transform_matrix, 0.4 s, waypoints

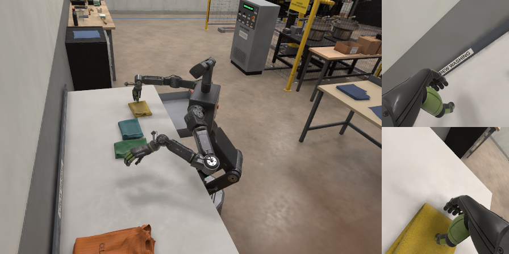R 641 -294 865, -16 20 -97, 60 -75 -26, 63, tips 15 8 124, 21 86 125, 4 86 125, -13 87 122, -28 89 109. L 325 518 960, 35 23 -91, -75 -51 -42, 43, tips 15 -18 124, 21 -76 125, 4 -76 125, -12 -76 121, -28 -79 109. Base. Camera -166 1516 2001, 14 -80 -58, -97 -22 8
right matrix: 0.780 0.604 -0.164 0.641 0.625 -0.753 0.203 -0.294 -0.001 -0.261 -0.965 0.865; gripper: 0.063; thumb: 0.015 0.008 0.124; index: 0.021 0.086 0.125; middle: 0.004 0.086 0.125; ring: -0.013 0.087 0.122; little: -0.028 0.089 0.109
left matrix: 0.562 -0.748 0.352 0.325 -0.827 -0.512 0.231 0.518 0.007 -0.421 -0.907 0.960; gripper: 0.043; thumb: 0.015 -0.018 0.124; index: 0.021 -0.076 0.125; middle: 0.004 -0.076 0.125; ring: -0.012 -0.076 0.121; little: -0.028 -0.079 0.109
base: 0.000 0.000 0.000

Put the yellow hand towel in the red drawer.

right matrix: 0.781 0.603 -0.163 0.641 0.625 -0.754 0.203 -0.295 0.000 -0.260 -0.966 0.841; gripper: 0.064; little: -0.028 0.088 0.110
left matrix: 0.559 -0.748 0.357 0.325 -0.829 -0.509 0.233 0.518 0.008 -0.426 -0.905 0.960; index: 0.021 -0.074 0.125; middle: 0.004 -0.075 0.125; ring: -0.012 -0.075 0.121; little: -0.027 -0.078 0.109
